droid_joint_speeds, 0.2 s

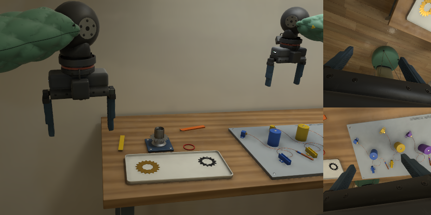R joints 111 56 -98 92 -78 99 -144, 813 -410 223, 0 0 -100, 0 -100 0, 110. L joints 118 65 -96 127 111 -98 63, 570 293 236, 0 0 -100, 0 -100 0, 110. Torso joints 503. Camera -32 322 521, 88 -30 -37, -31 -95 4

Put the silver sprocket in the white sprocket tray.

[0.00, 0.00, 0.00, -0.01, 0.00, 0.01, 0.00, 0.00, 0.00, 0.00, 0.00, 0.00, 0.00, 0.00, 0.00, 0.22, 0.000]
